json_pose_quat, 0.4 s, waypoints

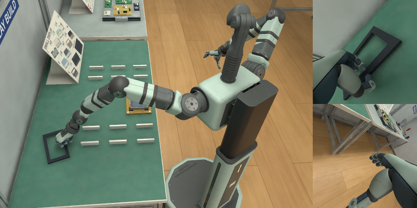R 418 -323 885, -1 0 -100, 100 -2 -1, 81, tips 13 -28 93, 18 106 93, 3 107 94, -10 107 91. L 413 677 804, 0 1 -100, -21 -98 -1, 4, tips 15 -26 90, 15 -49 91, 5 -37 55, -8 -34 49. Base. Camera -524 852 2004, 54 -43 -72, -59 -81 4
{"right": {"position": [0.418, -0.323, 0.885], "rotation": [0.005, -0.713, -0.701, 0.005], "gripper": 0.081, "thumb": [0.013, -0.028, 0.093], "index": [0.018, 0.106, 0.093], "middle": [0.003, 0.107, 0.094], "ring": [-0.010, 0.107, 0.091]}, "left": {"position": [0.413, 0.677, 0.804], "rotation": [0.006, -0.994, 0.105, 0.001], "gripper": 0.004, "thumb": [0.015, -0.026, 0.090], "index": [0.015, -0.049, 0.091], "middle": [0.005, -0.037, 0.055], "ring": [-0.008, -0.034, 0.049]}, "base": [0.000, 0.000, 0.000]}

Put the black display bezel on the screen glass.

{"right": {"rotation": [0.006, -0.713, -0.701, 0.004], "index": [0.017, 0.107, 0.093]}, "left": {"position": [0.414, 0.677, 0.829], "gripper": 0.000, "thumb": [0.016, -0.032, 0.088], "index": [0.016, -0.044, 0.089], "middle": [0.005, -0.038, 0.053], "ring": [-0.008, -0.035, 0.047]}}
